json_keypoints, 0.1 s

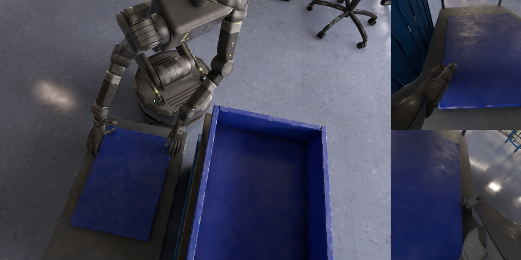R 140 -562 204, 10 13 -99, 41 -91 -7, 96, tips 15 -36 106, 27 128 109, 6 132 108, -13 131 104, -31 124 85. L 317 -250 219, -36 -39 -85, -86 49 14, 29, tips 56 -104 75, 27 -143 97, 4 -151 105, -18 -144 98, -40 -122 85. Camera 821 -521 1543, -31 30 -90, 56 82 8
{"right": {"points": [127.2, -577.0, 322.6, 115.7, -509.1, 208.4, 163.8, -614.3, 200.0], "thumb": [14.6, -36.5, 105.9], "index": [26.8, 127.9, 108.6], "middle": [5.7, 131.6, 107.6], "ring": [-12.7, 130.8, 104.3], "little": [-30.7, 123.9, 84.8]}, "left": {"points": [359.9, -202.7, 321.3, 296.3, -237.9, 222.8, 338.1, -261.6, 216.1], "thumb": [55.8, -103.5, 74.9], "index": [26.7, -143.1, 96.8], "middle": [4.3, -150.9, 104.7], "ring": [-18.1, -144.2, 97.7], "little": [-39.8, -122.5, 85.0]}}

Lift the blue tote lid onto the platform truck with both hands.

{"right": {"points": [132.9, -570.3, 321.1, 119.4, -503.9, 206.4, 172.6, -606.7, 199.2], "thumb": [10.9, -34.5, 107.1], "index": [39.8, 122.9, 110.6], "middle": [2.6, 128.5, 109.6], "ring": [-12.6, 130.1, 104.8], "little": [-30.9, 124.4, 83.9]}, "left": {"points": [355.9, -210.1, 326.4, 297.0, -247.6, 227.4, 325.4, -265.9, 223.3], "thumb": [55.8, -103.5, 74.8], "index": [26.7, -143.7, 96.4], "middle": [29.3, -143.9, 106.7], "ring": [-17.9, -145.0, 97.3]}}
